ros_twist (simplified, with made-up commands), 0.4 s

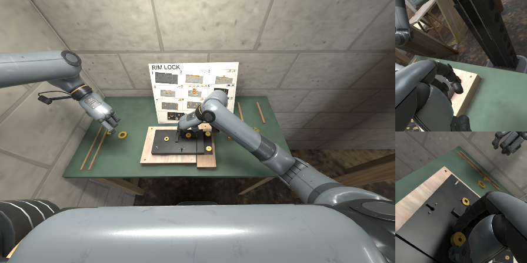R 443 39 931, 2 3 -100, -1 100 3, 20, tips 16 26 124, 25 63 125, 6 62 125, -14 42 56. L 438 355 1008, 0 0 -100, 56 83 0, 20, tips 17 -21 107, 26 -72 109, 6 -43 74, -13 -40 66. Base. Camera 120 0 1453, 55 -1 -84, -1 -100 0

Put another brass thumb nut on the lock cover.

right_twist: {linear: {x: 0.000, y: 0.000, z: 0.000}, angular: {x: 0.00, y: 0.00, z: 0.00}}
right_gripper: {position: 0.026}
right_thumb: {thumb_x: 0.000, thumb_y: -0.007, thumb_z: 0.000}
right_index: {index_x: 0.000, index_y: 0.008, index_z: 0.001}
right_middle: {middle_x: 0.000, middle_y: 0.009, middle_z: 0.000}
right_ring: {ring_x: 0.000, ring_y: 0.000, ring_z: 0.000}
left_twist: {linear: {x: 0.000, y: 0.000, z: 0.000}, angular: {x: 0.00, y: 0.00, z: 0.00}}
left_gripper: {position: 0.021}
left_thumb: {thumb_x: 0.000, thumb_y: 0.000, thumb_z: 0.000}
left_index: {index_x: 0.000, index_y: 0.000, index_z: 0.000}
left_middle: {middle_x: 0.000, middle_y: 0.000, middle_z: 0.000}
left_ring: {ring_x: 0.000, ring_y: 0.000, ring_z: 0.000}
cmd_vel: {linear: {x: 0.000, y: 0.000}, angular: {z: 0.000}}
